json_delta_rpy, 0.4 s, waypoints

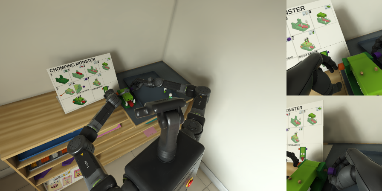R 619 -353 848, 27 69 -67, 96 -21 18, 8, tips 15 32 124, 16 64 125, 6 45 63, -10 42 56, -22 42 51. L 628 -196 841, 17 -44 -88, -97 9 -23, 34, tips 15 -23 124, 23 -71 125, 6 -72 125, -10 -40 66, -22 -39 59. Base. Camera -25 289 1663, 46 -56 -69, -69 -71 12

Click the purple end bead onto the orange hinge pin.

{"right": {"position": {"x": 2.7, "y": 13.0, "z": -0.5}, "rotation": {"roll": 0.7, "pitch": -0.1, "yaw": 0.0}, "grip": 0.00, "thumb": {"thumb_x": 1.0, "thumb_y": 6.9, "thumb_z": -1.5}, "index": {"index_x": 0.8, "index_y": -7.0, "index_z": -1.8}, "middle": {"middle_x": 0.0, "middle_y": -0.8, "middle_z": 0.7}, "ring": {"ring_x": -0.1, "ring_y": 0.2, "ring_z": -0.2}, "little": {"little_x": 0.4, "little_y": 0.0, "little_z": 0.0}}, "left": {"position": {"x": 0.0, "y": 0.0, "z": -0.1}, "thumb": {"thumb_x": -0.6, "thumb_y": -0.1, "thumb_z": 0.0}, "index": {"index_x": 0.0, "index_y": -0.1, "index_z": 0.0}, "middle": {"middle_x": 0.0, "middle_y": -0.2, "middle_z": 0.1}, "ring": {"ring_x": -0.1, "ring_y": -0.1, "ring_z": 0.2}, "little": {"little_x": 0.2, "little_y": 0.0, "little_z": 0.0}}, "base": {"forward": 0.1, "left": -0.1, "turn_left": 0.0}}
